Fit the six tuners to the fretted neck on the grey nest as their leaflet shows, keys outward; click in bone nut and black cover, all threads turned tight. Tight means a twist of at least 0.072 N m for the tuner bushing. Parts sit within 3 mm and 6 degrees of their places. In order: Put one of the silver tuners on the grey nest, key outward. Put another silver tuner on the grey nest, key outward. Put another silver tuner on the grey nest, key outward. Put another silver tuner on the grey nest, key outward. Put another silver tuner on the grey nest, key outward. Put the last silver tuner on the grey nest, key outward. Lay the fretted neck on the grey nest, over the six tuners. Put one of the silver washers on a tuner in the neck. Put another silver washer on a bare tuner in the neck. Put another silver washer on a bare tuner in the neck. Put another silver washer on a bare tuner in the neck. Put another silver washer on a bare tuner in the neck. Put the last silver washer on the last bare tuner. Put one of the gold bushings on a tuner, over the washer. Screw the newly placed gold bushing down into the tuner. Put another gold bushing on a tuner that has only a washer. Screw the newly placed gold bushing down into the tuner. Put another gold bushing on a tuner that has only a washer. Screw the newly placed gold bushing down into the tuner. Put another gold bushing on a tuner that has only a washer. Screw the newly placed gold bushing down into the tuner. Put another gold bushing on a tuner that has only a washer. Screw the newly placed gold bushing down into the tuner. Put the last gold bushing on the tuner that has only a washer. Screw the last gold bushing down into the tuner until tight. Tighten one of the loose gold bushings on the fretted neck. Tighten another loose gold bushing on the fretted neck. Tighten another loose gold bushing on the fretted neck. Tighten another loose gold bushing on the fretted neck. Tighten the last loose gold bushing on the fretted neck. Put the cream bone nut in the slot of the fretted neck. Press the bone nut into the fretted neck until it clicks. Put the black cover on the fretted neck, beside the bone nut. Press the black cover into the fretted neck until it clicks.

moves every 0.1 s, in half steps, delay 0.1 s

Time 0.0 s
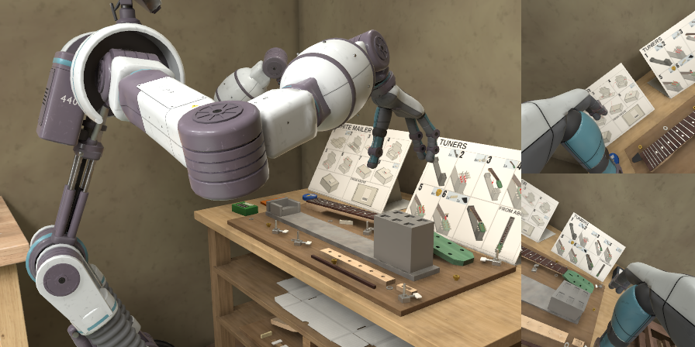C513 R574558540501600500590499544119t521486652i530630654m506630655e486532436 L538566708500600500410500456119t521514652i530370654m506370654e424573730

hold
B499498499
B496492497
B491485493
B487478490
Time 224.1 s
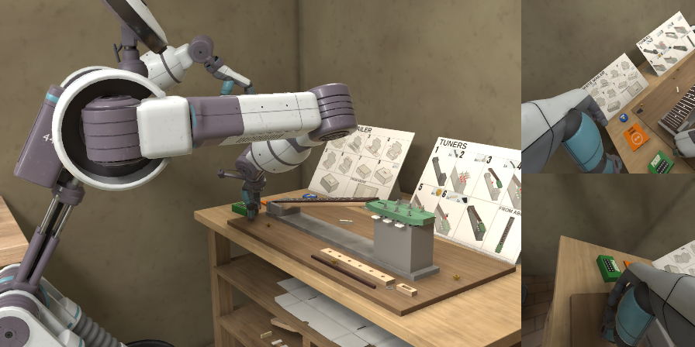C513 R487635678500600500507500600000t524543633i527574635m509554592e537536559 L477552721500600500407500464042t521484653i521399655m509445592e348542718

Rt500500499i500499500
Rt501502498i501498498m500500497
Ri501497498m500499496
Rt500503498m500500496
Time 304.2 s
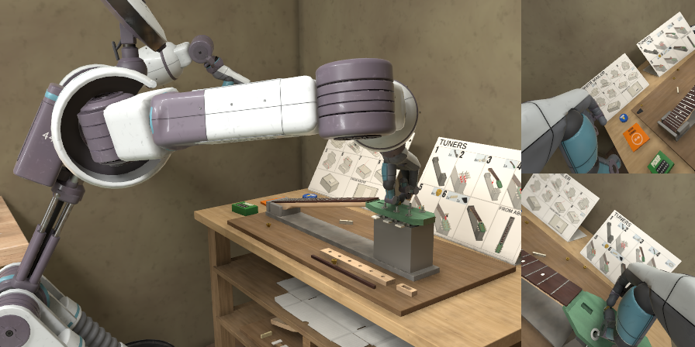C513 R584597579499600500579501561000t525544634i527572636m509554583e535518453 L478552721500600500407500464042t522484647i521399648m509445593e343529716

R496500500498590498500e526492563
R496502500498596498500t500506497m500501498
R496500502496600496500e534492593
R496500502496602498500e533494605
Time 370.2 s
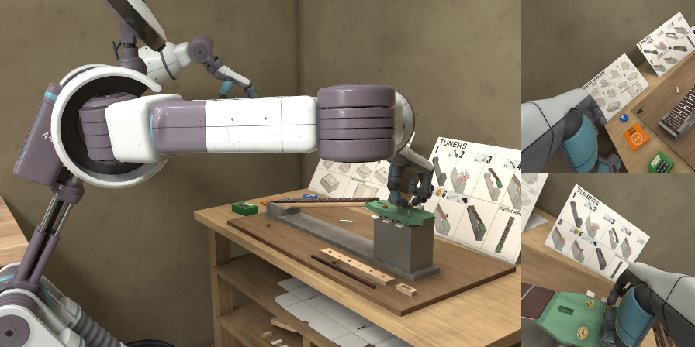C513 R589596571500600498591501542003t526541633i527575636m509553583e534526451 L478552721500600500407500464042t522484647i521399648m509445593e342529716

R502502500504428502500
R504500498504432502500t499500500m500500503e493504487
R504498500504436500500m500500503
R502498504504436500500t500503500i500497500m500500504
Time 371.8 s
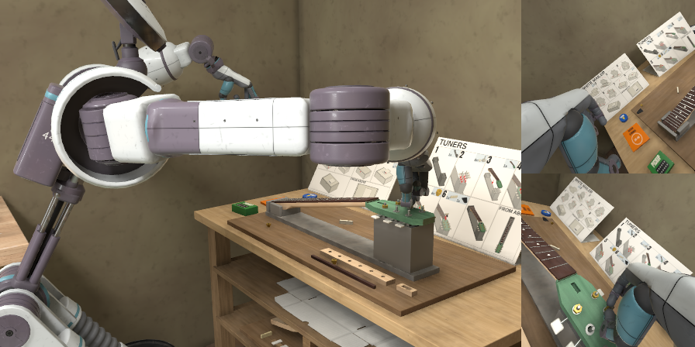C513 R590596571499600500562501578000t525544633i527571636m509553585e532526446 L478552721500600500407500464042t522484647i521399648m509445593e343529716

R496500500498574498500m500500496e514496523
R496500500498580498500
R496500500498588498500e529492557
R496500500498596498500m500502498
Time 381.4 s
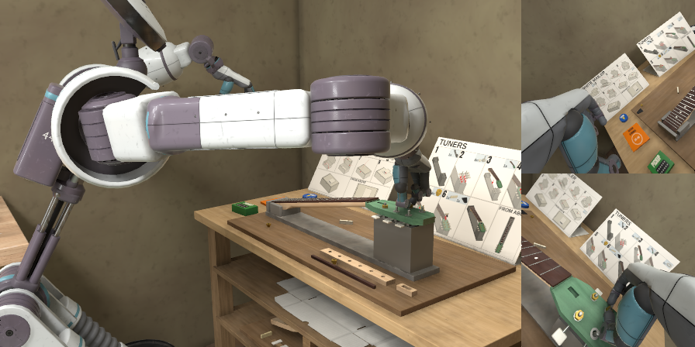C513 R589597571500600498565501576004t524541633i527576636m509554593e532524447 L478553721500600500407500464042t522484647i521399648m509445593e343529716

R502500504502438502500t500502500i500497500
R502500504502434502500t500505500i500495500
R502502502502432502500i500495500
R502502502502452502500t500499500i501494500
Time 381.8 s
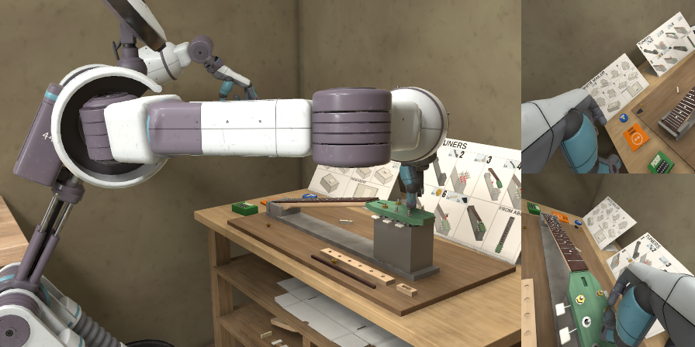C513 R590596572501600499524501597001t524543633i527573636m509554593e533528448 L478552721500600500407500464042t522484647i521399648m509445593e343529716

Rt500500499i500499499
R500500500500518502500t501503498i501497498m500500499
R500500496500548502500t501507497i501496497m500499496
R498500496500564500500t501508497i501494497e486466477
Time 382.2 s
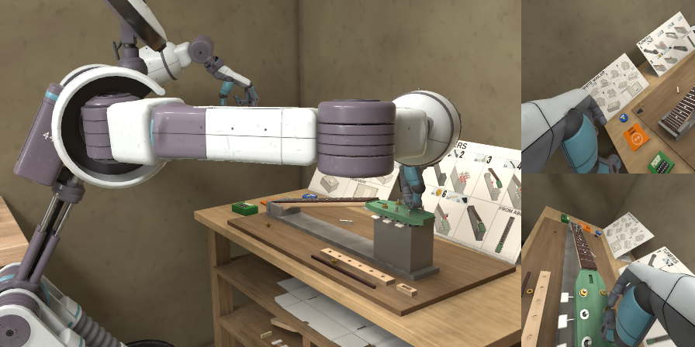C513 R590597572500600500508500600000t524542633i527570635m509554593e534531450 L478553721500600500407500464042t522484647i521399648m509445593e343529716

R498500496500566498500m500500496
R498500498500564498500m500500496
R498500498500564500500m500500496
R496500498498566500500m500500496
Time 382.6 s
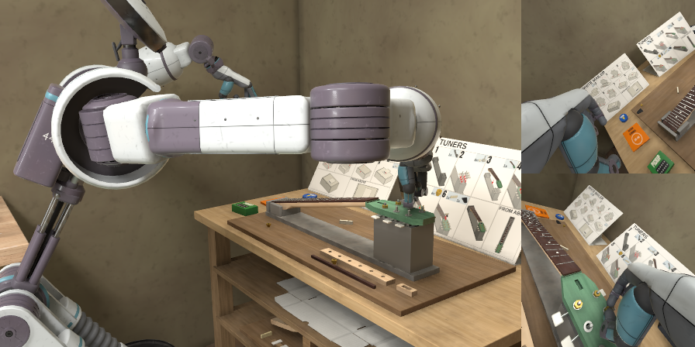C513 R590597571499600500552500585000t524543633i527571636m509554587e532525446 L478552721500600500407500464042t522484647i521399648m509445593e343530716

R496500498498568498500e507490513
R496500500498574498500i501493496m500500496
R496500500498582498500e522492542
R496500500498590498500
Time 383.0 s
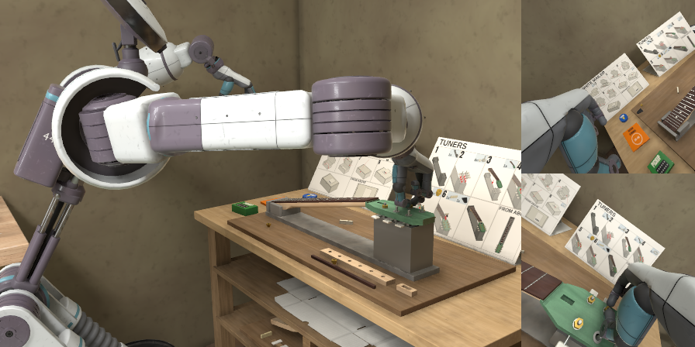C513 R590597571499600500587501549000t524544633i527571636m509554582e533524449 L478553721500600500407500464042t522484647i521399648m509445593e343530716

R496502502498596496500m500501498e535490576
R496500502496600498500
R496500502496602498500e540500608
R496500504496582500500t500503498i501496498
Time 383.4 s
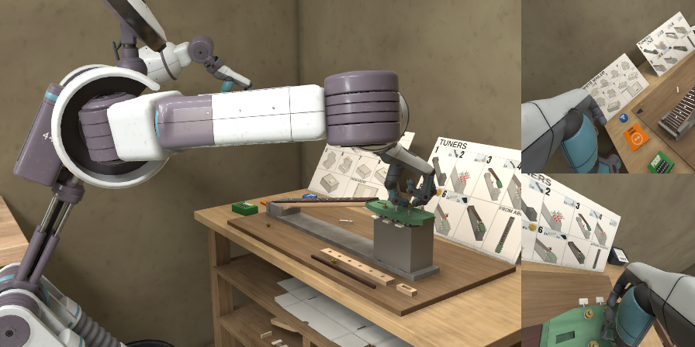C513 R589597570499600502598501483000t524544633i527571636m509555579e540523463 L478552721500600500407500464042t522484647i521399648m509445593e343529716

R498500504496544500500t500501500i500500501m500499501
R500500502496492500500t500499500i500501500e500492502
R502500500496438500500
R502500498498408500500t501498500i500501499e470496415
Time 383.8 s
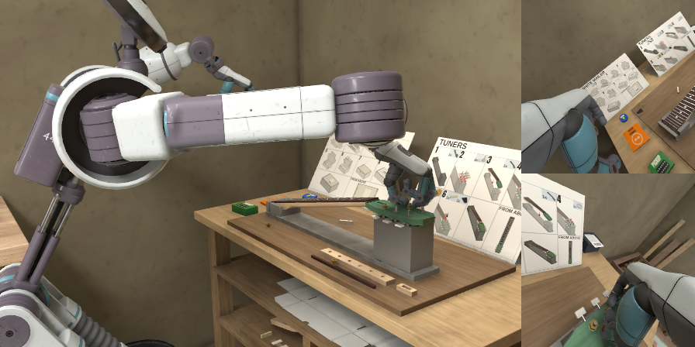C513 R589597571500600501588501452000t524544633i527572636m509554580e543523472 L478553721500600500407500464042t522484647i521399648m509445593e343530716

R502502496500398502500t500497500i499503500m500500501
R502500498502400502500i499504500m500500502e460504408
R504500500504404500500t500499500
R504498500504410500500i500501500m500500506e469488443
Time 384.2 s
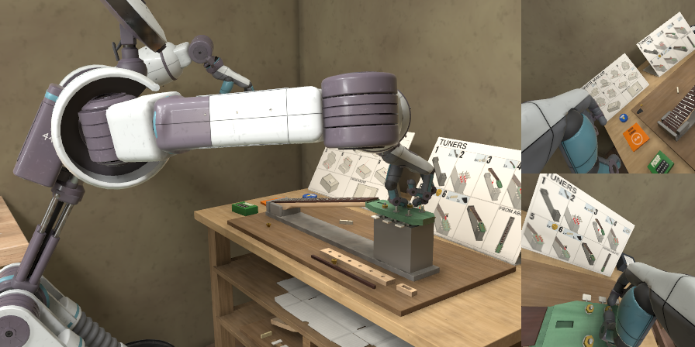C513 R589597571499600498598501520003t524541633i526575636m509554581e537523456 L478552721500600500407500464042t522484647i521399648m509445593e343529716

R502502500504420502500m500500507
R504504498504430502500t498500500
R504504498504434502500m500500504
R504498500504436500500m499500504e497512492
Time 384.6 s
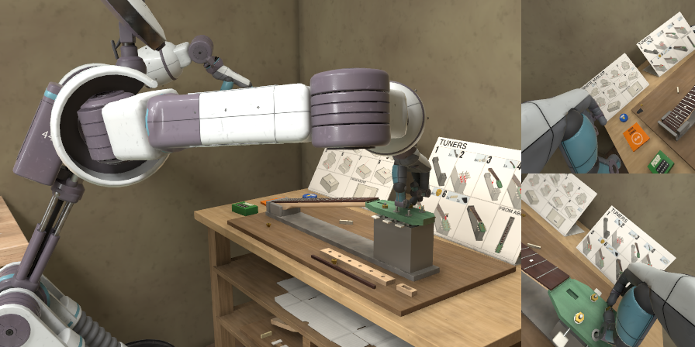C513 R589597571500600498570502572004t525541633i526576636m509554588e532522448 L477553721500600500407500464042t522484647i521399648m509445593e342529716

R502498502504438502500i500499500m499501504
R502498504504436502500t500504500i501495500e509538511
R502500504502434502500t500505500i501495500e512568517
R500502502502440502500i501494499
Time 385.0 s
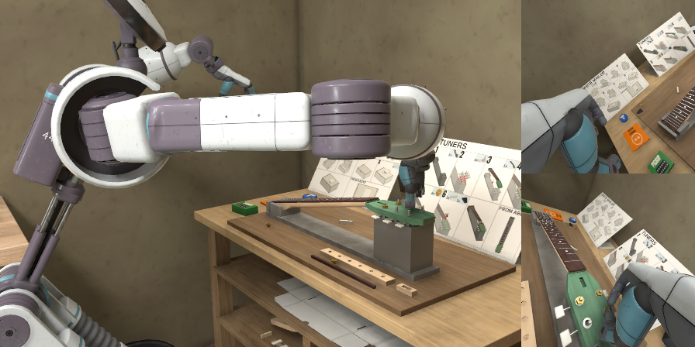C513 R590596572501600499530500595002t524542633i527574636m508554593e533526448 L478552721500600500407500464042t522484647i521399648m509445593e343529716

R502504502502466502500t500499500i500495500
R502502502500498502500t500500499i500498499
R500502498500532502500t500504498i500497498m500500497
R498500496500556500500t501508496i501495496m501499496
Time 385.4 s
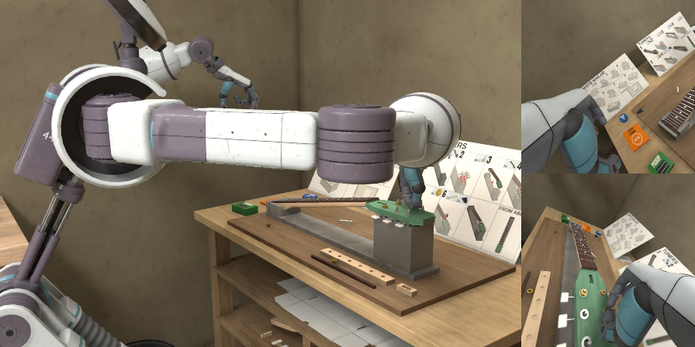C513 R590597572500600500505500600000t524542634i527570636m508555593e535534450 L478552721500600500407500464042t522484647i521399648m509445593e343529716

R498500496500564500500m501500496
R498500498500564500500t501508497i502493496m500500496
R498500498500564498500m500500496e495468493
R496500500498564498500t500507497m500500496
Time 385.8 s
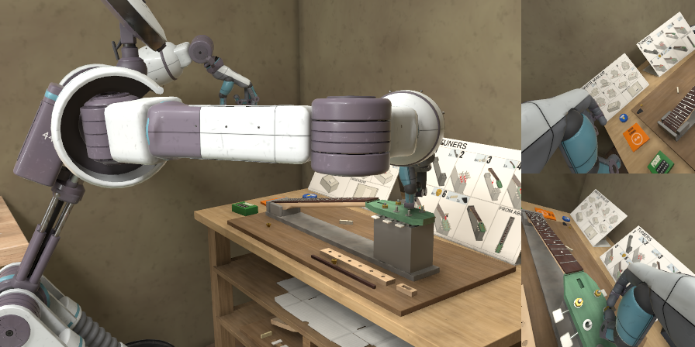C513 R590597571499600500547501588000t525543633i527571636m509555588e532530446 L478552721500600500407500464042t522484647i521399648m509445593e343529716

R496500500498566498500i501492496m500500496
R496500500500570498500
R496500500500578498500m500500496e519494536
R496500500498586498500
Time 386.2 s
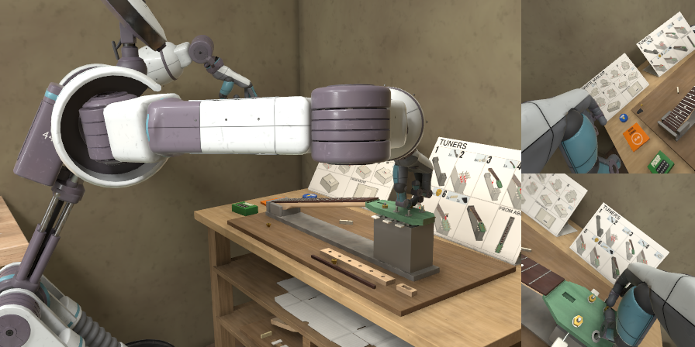C513 R590597571499600500583500555000t524544633i528571636m509555583e533527447 L478553721500600500407500464042t522484647i521399648m509445593e343529716

R494502501496592498500e536496572
R496502502496598498500m500501498
R496500504496602500500e541498600
R496500504496598500500t501505498i501494497
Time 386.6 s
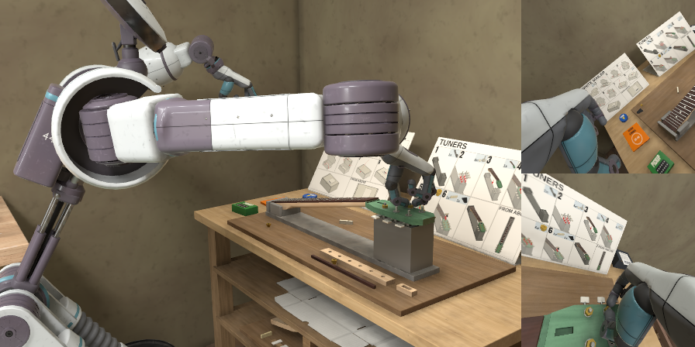C513 R589597570499600501600501492000t524544633i527571636m509555580e539526460 L478553721500600500407500464042t522484647i521399648m509445593e343530716

R496500504494564499500t500502499i500498499m500499501
R498500504494526499500t500499500i500501500e511496535
hold
Rt500498500i500501500
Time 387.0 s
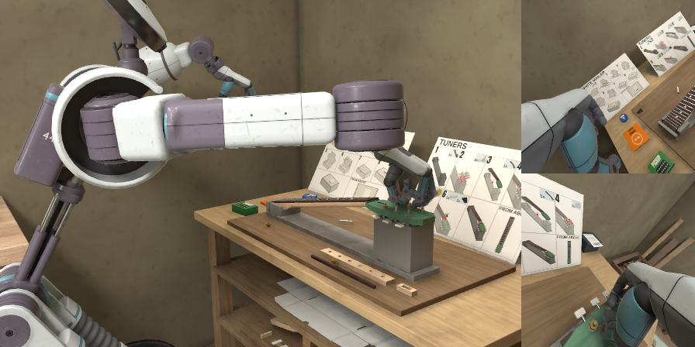C513 R589597571500600501585500447000t524543633i527571636m509555579e544526473 L478553721500600500407500464042t522484647i521399648m509445593e343529716

Rt500498500i500502500
Rt500497500i500503500
Rt500499500i499504500m500500503
R500500500500484500500i499502500m500500507
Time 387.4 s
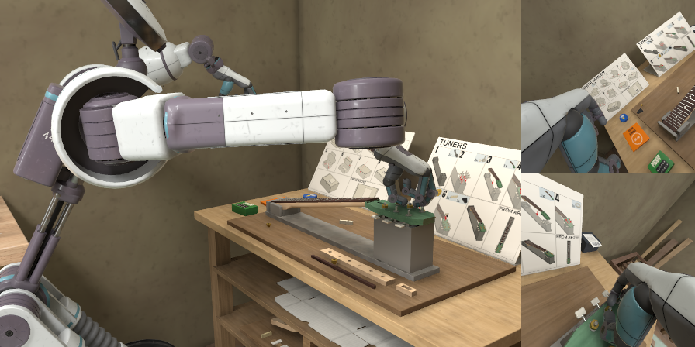C513 R589597571500600500585500447003t524541633i527574636m509555580e544526474 L478553721500600500407500464042t522484647i521399648m509445593e343529716

R502500498500444500500m500499509
R502500496502412502500i500500499m500500508e468494409
R503498494502400502500m500500506
R502498498504400500500e460504408
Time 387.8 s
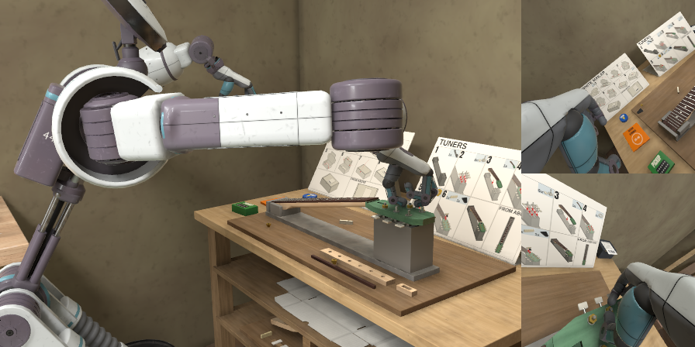C513 R589597571499600499598501480004t524541633i526576636m509554589e541525465 L478553721500600499407500464042t522484647i521399648m509445593e343529716

R504502500504404500500
R504500500504410500500e467496439
R504500498504422502500e476486458
R504504496504430502500
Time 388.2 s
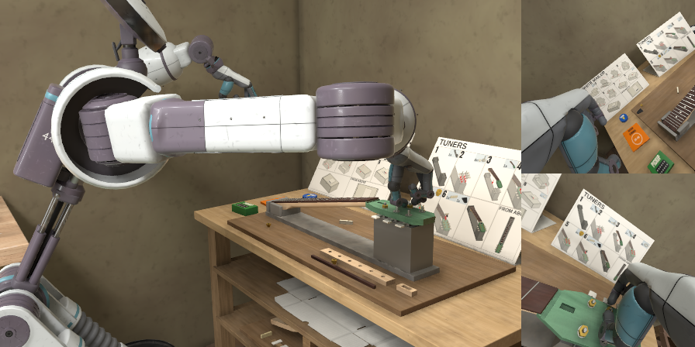C513 R589596572500600498588501548004t526541633i527576635m509554592e534525450 L478552721500600500407500464042t522484647i521399648m509445593e342529716

R502504498504432502500
R504498500504436500500e495508489
R504500502504438500500
R502500504504436502500t500503500i500497500
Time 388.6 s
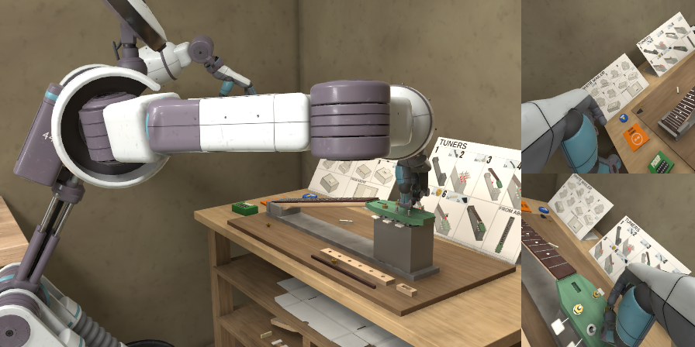C513 R590597571500600498554501584004t524541633i527576635m509554592e532525446 L478552720500600500407500464042t522484647i521399648m509445593e343529716

R502498504502434502500t500505500i500495500
R502500502502436502500
R502500502502458502500t500499499i501495500
R502502502502488502500t500500499i500499500
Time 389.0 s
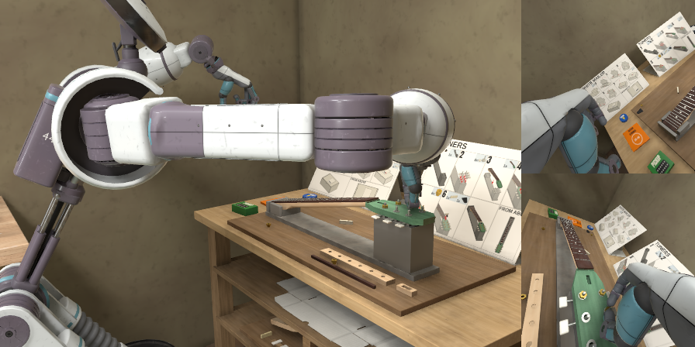C513 R590597572501600500510500599000t524544634i527572635m509554592e534531449 L478552721500600500407500464042t522484647i521399648m509445593e343530716

R500502500500522502500t500503498i500498498m500500499
R498500496500550502500t501507497i501496497m500500496
R498500496500564500500t501508497i501495497
R498500498500566498500m500500496
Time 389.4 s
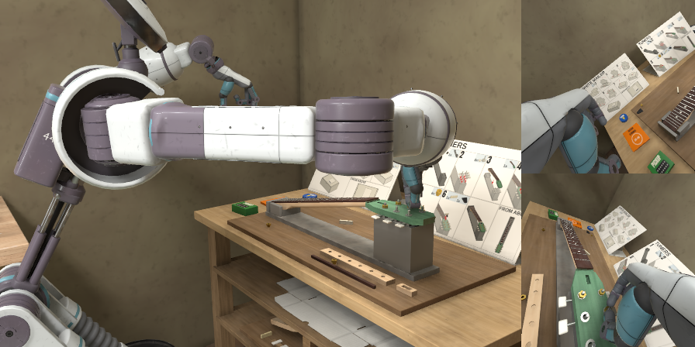C513 R590597572499600500521500598000t524543633i527571635m509554591e533530448 L478553721500600500407500464042t522484647i521399648m509445593e343530716

R498500500500564498500i501494497m500500496e493470491
R496500500500564500500m500500496
R496500500498566500500m500500496
R498500500498568498500
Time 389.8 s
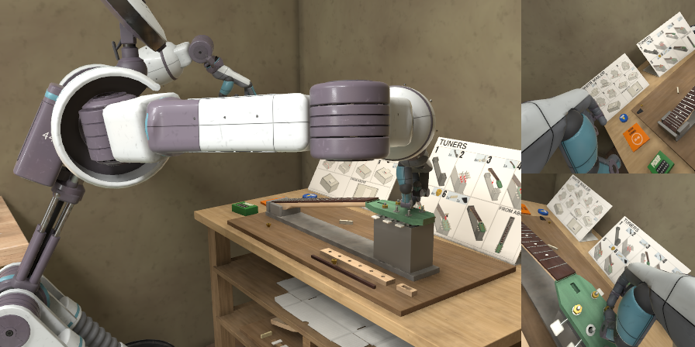C513 R590597571499600500564501577000t524544633i527571635m509554585e532525446 L478552721500600500407500464042t522484647i521399648m509445593e343529716

R496500500498576496500m500500496e516494528
R496500500498584498500
R496502502498590498500e532492565
R496502502496596498500i501493497m500501498
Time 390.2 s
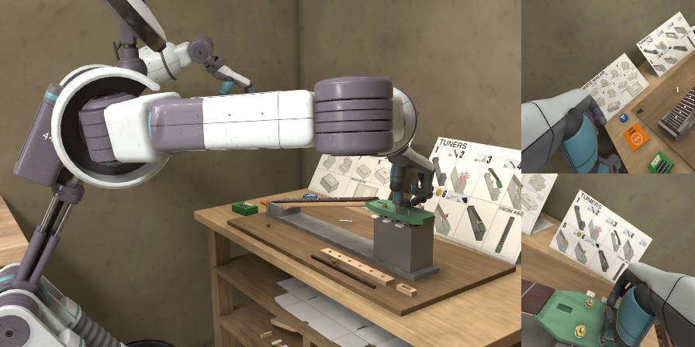C513 R590596571499600501595501532000t524544633i527572635m509554581e535524451 L478552721500600500407500464042t522484647i521399648m509445593e343529716

R496500502496600498500e539492596
R496500504496602498500m500501499
R496500504496576500500t500503499i500497499
R498500504496534500500t500500499i500501500m500499501
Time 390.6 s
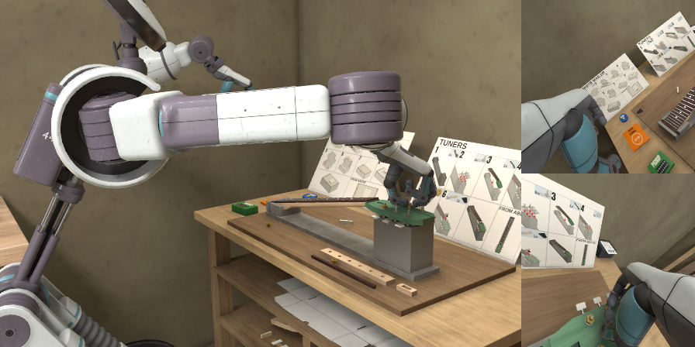C513 R589597570500600502592501461000t524544633i527571636m509555579e542524469 L478552721500600500407500464042t522484647i521399648m509445593e343529716

R500500502496480500500t500499500e497490492
R502500500498430502500i500501500
R502500496498404502500t500498500i500501499e468496413
R502498496500398500500t500497500i499503499
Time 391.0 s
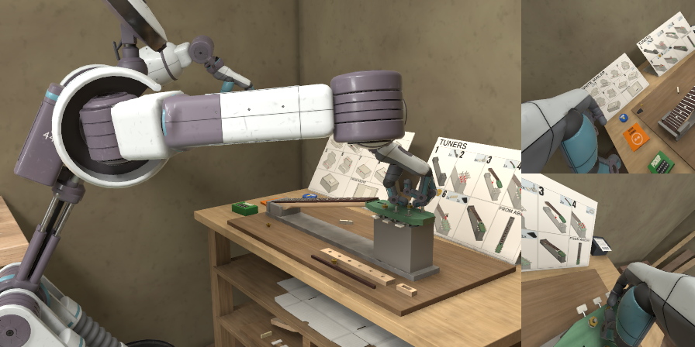C513 R589597571499600500595501469000t524543633i527573636m509554580e542523468 L478553721500600500407500464042t522484647i521399648m509445593e343529716

R502498498504400500500e460506410
R504502500504404502500t500499500i500502500m500500505e465502426
R504500500504412502500m500500507e471492445
R504500498504424500500m500500507
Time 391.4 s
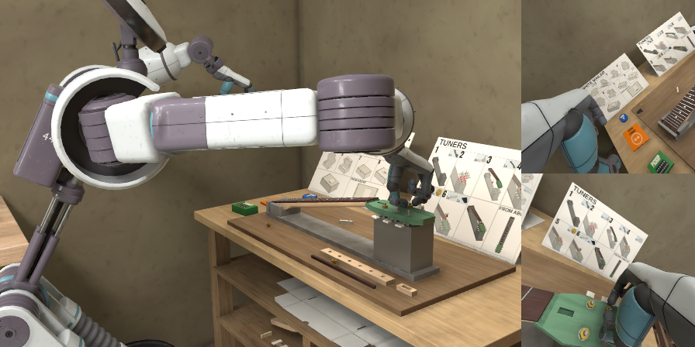C513 R589597571499600498592501540004t526541633i527575635m509554581e535523452 L478553721500600500407500464042t522484647i521399648m509445593e343530716

R504504498504430500500e486504475
R504500500504434500500
R504498500504436502500m500500503
R502500502504438502500t500501500i500499500m500500505
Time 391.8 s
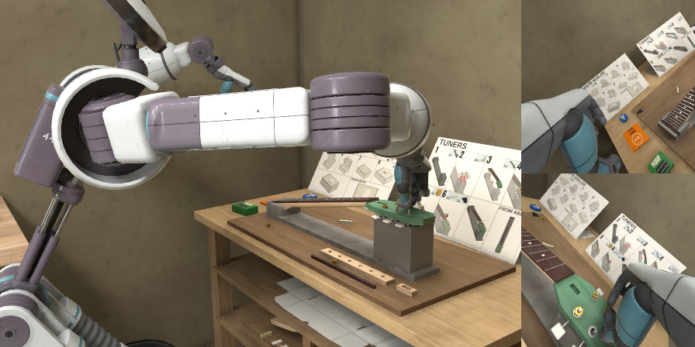C513 R590597571501600499559501581004t524541633i527576635m509554588e532523447 L478552721500600500407500464042t522484647i521399648m509445593e343530716

R502500504502436502500t500505500i500496500e509546511
R502500504502432502500i500496500e514568521
R500502502502444502500t500501500i501495500
R500504502502472502500t500499499i501495500
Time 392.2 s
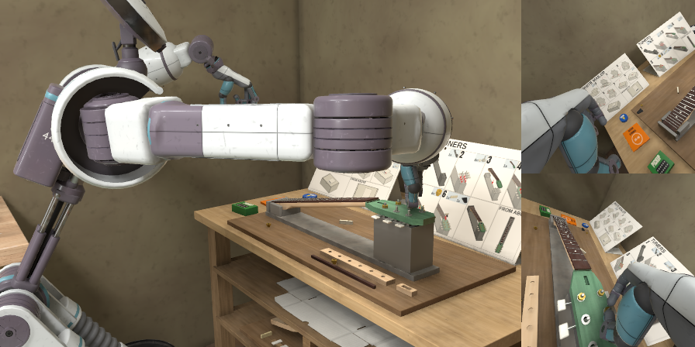C513 R590596572501600499516501599000t524543634i527573635m509554593e534532449 L478552721500600500407500464042t522484647i521399648m509445593e343529716

R500500502500504502500t500500499i500499499
R498500498500538502500t500504498i500498498m500500498
R498500496500560500500t501508497i501497497m500499496
R498498496500566498500i501495497
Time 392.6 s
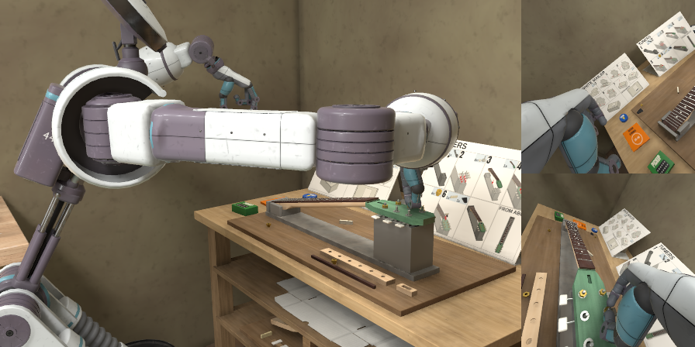C513 R590597572500600500516500599000t524542633i527571635m509554592e534533449 L478553721500600500407500464042t522484647i521399648m509445593e343529716

R498500498500564498500t501508497i501494497m500500496e490472483
R498500500500564498500t501507497m500500496
R498500500500566500500m500500496e502480504
R498500500500568500500m500500496
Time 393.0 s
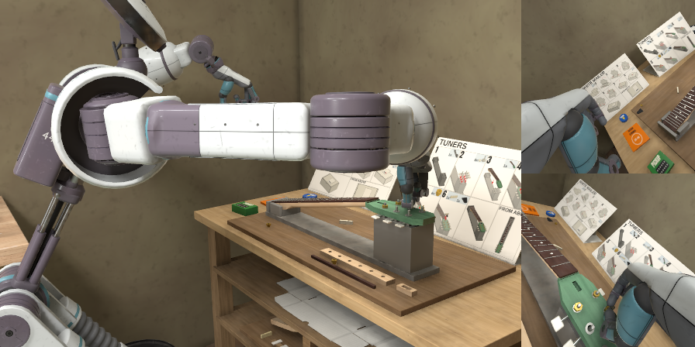C513 R590597571499600500559500581000t524543633i527572635m509554587e532528445 L478552721500600500407500464042t522484647i521399648m509445593e343529716

R496500500498574498500
R496500500498582498500m500500496e521494538
R496500500498588498500
R496502502496594498500e537494578
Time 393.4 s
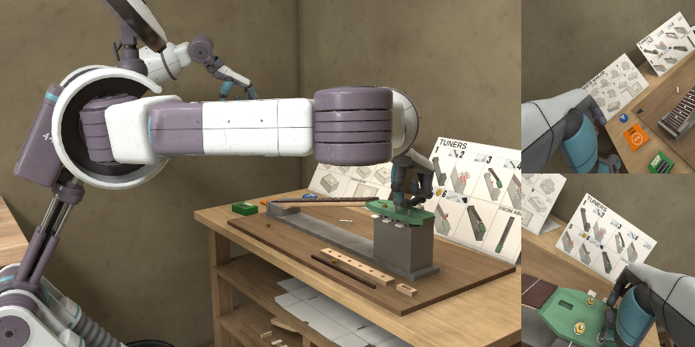C513 R590597571498600501592501538000t523544633i527572635m509554582e534527450 L478552721500600500407500464042t522484647i521399648m509445593e343530716

R496500502496600498500m500502498
R496500504496602498500e541500604
R496498504496588498500t501504498i501496498m500501500
R498498504494552497500t500501500i500499500m500498501
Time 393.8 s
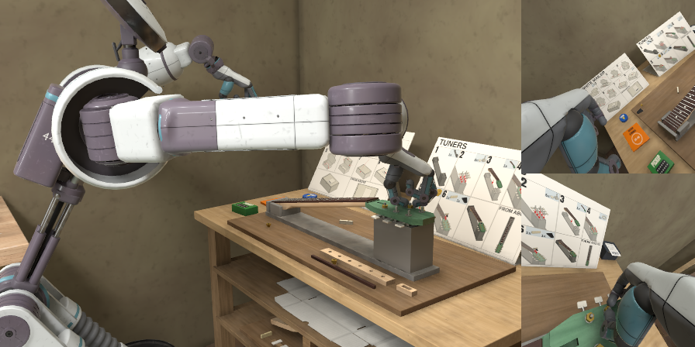C513 R589597570499600502595501468000t524544633i527572635m509555579e541527466 L478552721500600500407500464042t522484647i521399648m509445593e343530716

R498498502496518500500t500499500i500501500
hold
R500500500t500498500i500501500
Rt500497500i499503500m500500503
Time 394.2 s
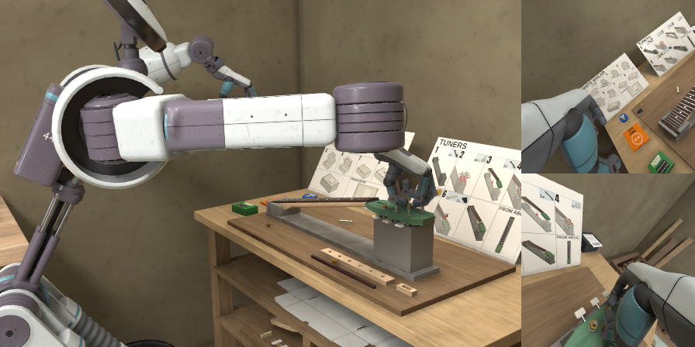C513 R589597571500600501585500447000t524543633i527572635m509553580e544527473 L478552721500600500407500464042t522484647i521399648m509445593e343530716

Rt500498500m500500506
R498492502i500502500m500500508
R498466502500498500500t500496500i499504500m500501508e498476500
R489452511500494500500t500495500i499505500
